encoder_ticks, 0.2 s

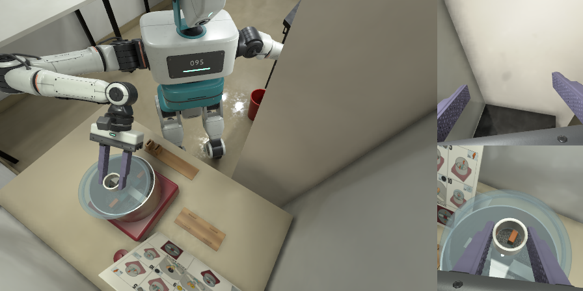R joints 122 62 -106 132 -116 96 95, 479 -330 1029, 61 -36 -70, -51 -86 0, 49. L joints -5 66 60 119 -74 91 -5, 394 391 1137, 72 -46 -52, -50 -86 6, 128. Torso joints 300. Base. Camera 744 -131 1627, -45 20 -87, 27 96 8
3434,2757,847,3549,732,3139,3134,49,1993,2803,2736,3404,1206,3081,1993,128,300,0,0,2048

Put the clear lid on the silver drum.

3428,2755,854,3577,737,3139,3152,39,1993,2802,2736,3404,1206,3081,1993,128,301,0,0,2048
